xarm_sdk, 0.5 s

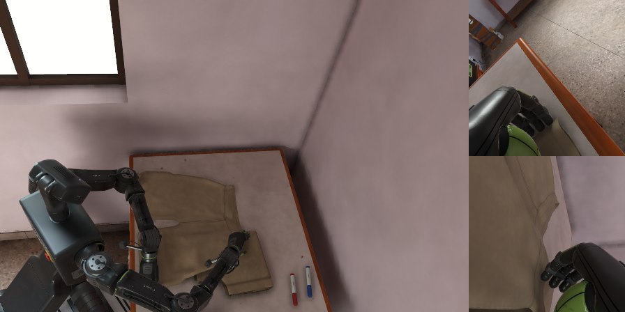R 604 -376 47, 57 -23 -79, 49 86 11, 42, tips 13 17 124, 21 75 125, 4 73 125, -12 74 121, -28 77 109. L 186 -252 15, 1 2 -100, 62 78 3, 41, tips 15 -18 124, 21 -75 125, 4 -74 125, -13 -74 122, -28 -76 109. Base. Camera -119 -854 1673, 48 42 -77, 76 -64 13
right.set_servo_cartesian([603.9, -376.3, 47.1, 172.2, 37.6, 145.5])
right.set_gripper_position(370)
right.move_thumb(13.1, 17.1, 124.1)
right.move_index(20.7, 74.7, 125.5)
right.move_middle(4.0, 73.2, 125.2)
right.move_ring(-12.2, 73.9, 121.3)
right.move_little(-27.6, 76.5, 109.4)
left.set_servo_cartesian([186.3, -252.5, 15.4, 178.5, -0.2, 141.4])
left.set_gripper_position(366)
left.move_thumb(15.0, -17.7, 124.4)
left.move_index(20.7, -74.5, 125.4)
left.move_middle(4.4, -73.7, 125.3)
left.move_ring(-12.8, -73.7, 121.6)
left.move_little(-27.6, -75.8, 109.3)
base.move(0.0, 0.0, 0.0)

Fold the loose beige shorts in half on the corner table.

right.set_servo_cartesian([606.0, -371.8, 43.4, 171.9, 37.3, 145.4])
right.set_gripper_position(247)
right.move_thumb(14.8, 20.9, 124.1)
right.move_index(21.0, 65.6, 125.7)
right.move_middle(4.0, 63.5, 125.2)
right.move_ring(-12.2, 66.3, 121.3)
right.move_little(-27.7, 67.8, 109.4)
left.set_servo_cartesian([190.5, -247.3, 13.4, 178.5, -0.2, 141.4])
left.set_gripper_position(220)
left.move_thumb(14.6, -25.9, 124.4)
left.move_index(20.7, -64.9, 125.6)
left.move_middle(4.4, -64.2, 125.3)
left.move_ring(-12.7, -64.0, 121.6)
left.move_little(-27.7, -66.2, 109.3)
